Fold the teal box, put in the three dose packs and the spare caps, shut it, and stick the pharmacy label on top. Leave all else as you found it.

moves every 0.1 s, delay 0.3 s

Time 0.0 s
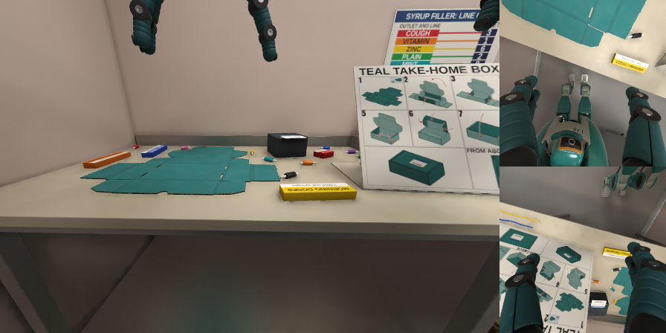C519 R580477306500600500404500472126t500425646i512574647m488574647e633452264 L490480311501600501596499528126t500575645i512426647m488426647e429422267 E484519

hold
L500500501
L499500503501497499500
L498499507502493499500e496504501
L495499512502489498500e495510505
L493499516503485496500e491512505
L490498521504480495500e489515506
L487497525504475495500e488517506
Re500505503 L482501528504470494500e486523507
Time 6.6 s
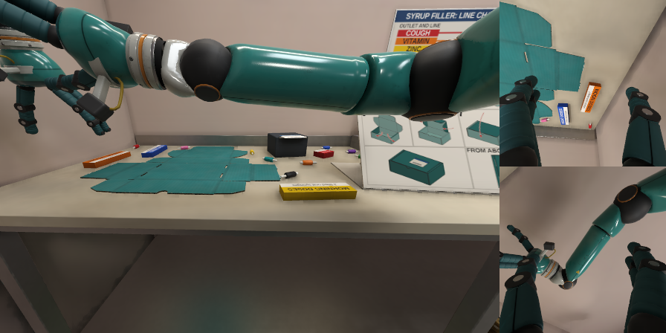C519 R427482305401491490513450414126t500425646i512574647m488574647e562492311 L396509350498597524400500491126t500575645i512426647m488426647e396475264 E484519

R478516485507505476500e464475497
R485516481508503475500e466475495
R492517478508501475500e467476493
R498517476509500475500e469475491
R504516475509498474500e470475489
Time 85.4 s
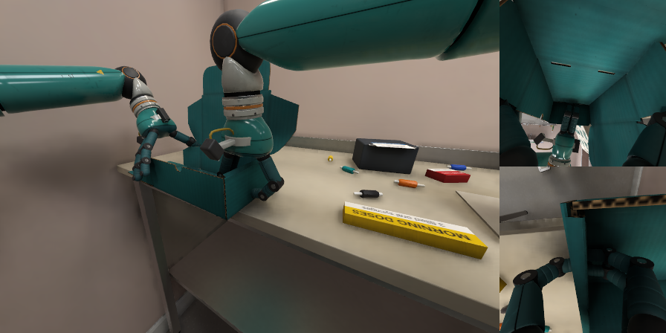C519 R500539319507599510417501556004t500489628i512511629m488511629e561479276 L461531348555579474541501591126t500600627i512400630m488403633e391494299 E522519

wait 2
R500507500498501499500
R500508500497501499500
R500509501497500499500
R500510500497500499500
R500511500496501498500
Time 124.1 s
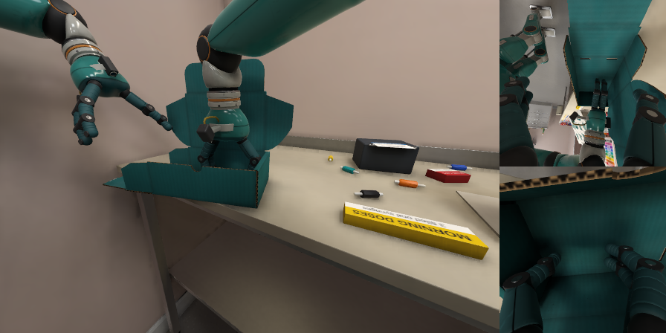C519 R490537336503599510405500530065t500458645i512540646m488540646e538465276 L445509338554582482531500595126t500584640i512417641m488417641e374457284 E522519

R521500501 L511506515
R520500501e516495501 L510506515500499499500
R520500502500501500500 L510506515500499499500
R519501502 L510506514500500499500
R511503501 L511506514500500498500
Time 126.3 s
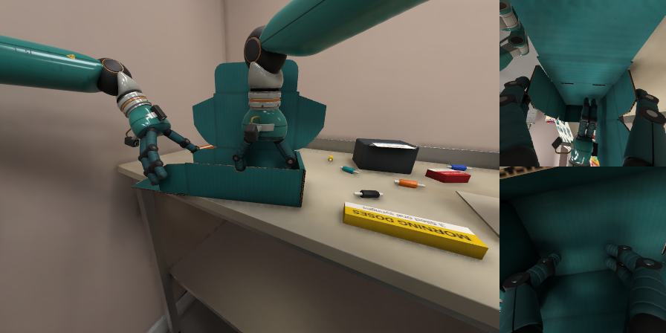C519 R507537337502599510405499531064t500459645i512539647m488540646e555463277 L463529344560579488520500598126t500584640i512417641m488417641e381478293 E522519

Li500512501m500495498
Lt500507497i500513500
Lt500501500i500500501m500503501
Ri500504501 Lt500489504i500503502m500515504
Lt500478508i500512504m500523506
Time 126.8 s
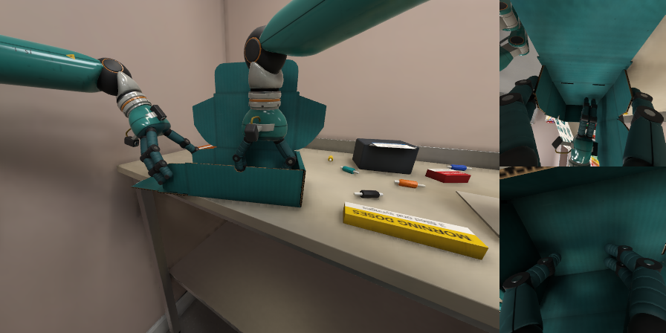C519 R507537337502599510405499531064t500459645i512540647m488540646e555463277 L463529344560579488520500598126t500578643i512432647m488428646e381478293 E522519

Lt500473508i500522504m500524505
Ri500505501 Li500516502m500520503
Lt500483503i500514499m500521500
L500501501t500487501i500509498m500517498
Lt500487498i500509497m500515497
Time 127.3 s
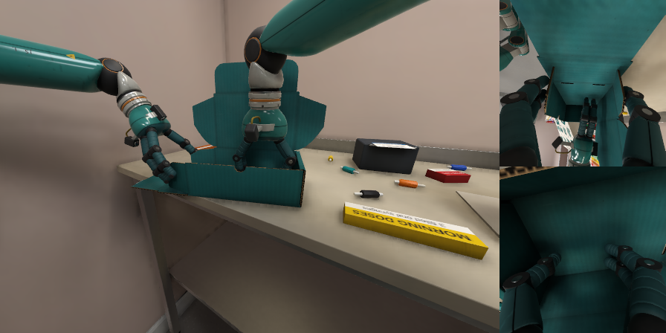C519 R508537337502599510405499531064t500459645i512540647m488540646e555463277 L463529344560579488520500598110t500567647i512442649m488438649e381478294 E522519

L501501501t500483495i500512496m500516496
Lt500479492i500517495m500520495
L501500501t500479492i500518495m500521495
Lt500479493i500521496m500521496
Ri500505500 Lt500492498i500510499m500511499
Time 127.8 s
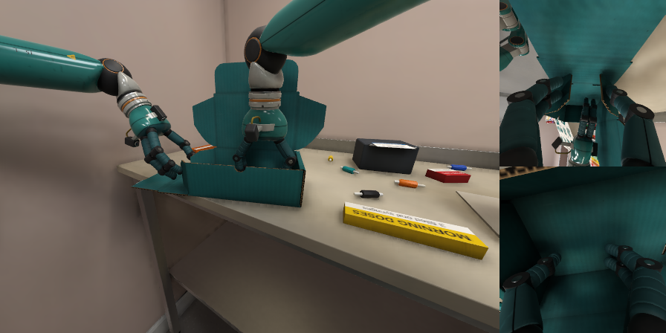C519 R508537337502599510405499531064t500459645i512540647m488540646e555463277 L463529344560579488520500598061t500542649i512465647m488463648e381478294 E522519

L501500501t500499501i500504502m500505501
Lt500507503i500497503m500498502
Ri500505501 Lt500512503i500492503m500493502
L502501500t500509502i500484502m500485502
Lt500499501i500502501m500502501
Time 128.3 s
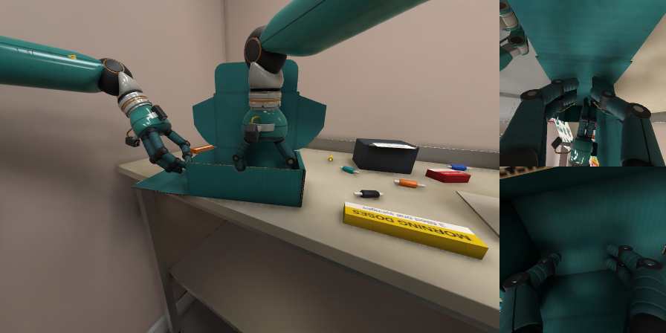C519 R508537337502599510405499531064t500459645i512540646m488540646e555463277 L463529345560579488520500598017t500520642i512487643m488485644e381479294 E522519

Ri500505501 L502500500t500496500i500506500m500505500
L503500500t500497500
Ri500506501 L504501500t500499500i500503500m500504500
Rt500499500 L504500501m500502500
L505500501t500501500
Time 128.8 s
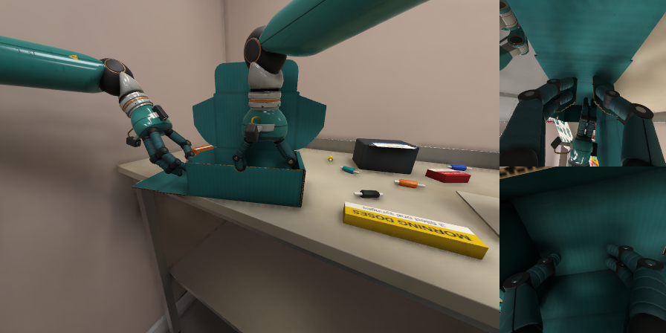C519 R508537337502599510405499531064t500459645i512540646m488540646e555463277 L464529345560579488520500598031t500528645i512481647m488479647e381479294 E522519

L506501500
Ri500506502 L506501499
L507501499t500504500i500496500m500496500
L509501499t500510500i500480500m500481500
L513500498
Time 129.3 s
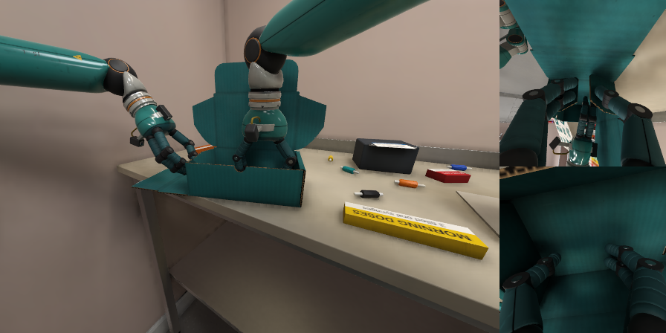C519 R508537337502599510405499531065t500458645i512540646m488540646e555463277 L466529345560579488520500598027t500527645i512484647m488482646e382480295 E522519

L517500497
L519500497
L520501497
Rt500501500i500507501 L519501497
L519500496
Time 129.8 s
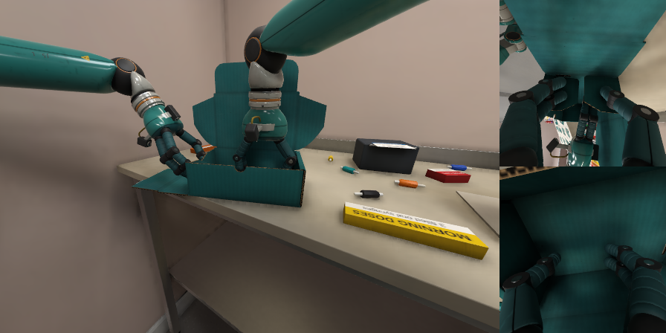C519 R508537337502599510405499531065t500458645i512540647m488540646e555463277 L472529343560579488520500598052t500536645i512466647m488467646e384481297 E522519

L520500497
Ri500507500 L518500497e509501508
Rt500499500 L511500499
L504500500
hold
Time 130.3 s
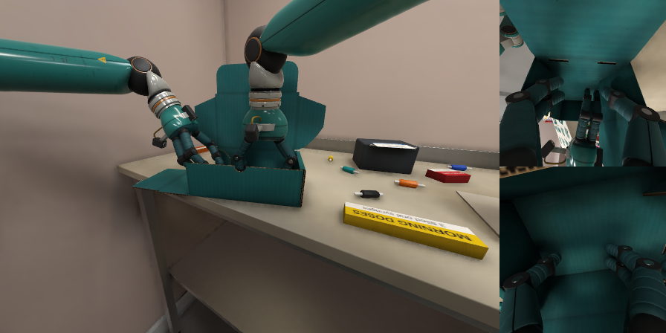C519 R508537338502599510405499531064t500459645i512540647m488540646e555463277 L482529341561579488520500598055t500536645i512464647m488465646e389484301 E522519

hold
L484499504
L468498507
L461498508
L462497507500499501500
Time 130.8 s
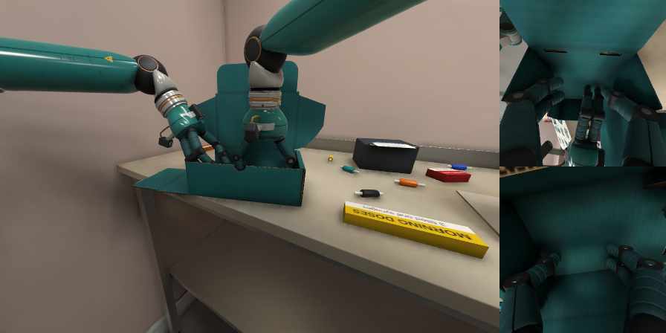C519 R508536338502599510405499531065t500459645i512540646m488540646e555462277 L485529341561579488520500598055t500536645i512464647m488465646e390483302 E522519

Ri500507501 L460492507501497502500t500501500i500499500m500499500
L459486505502494504500
L458479502503489508500
L463475500504487510500
L477483500503491507500
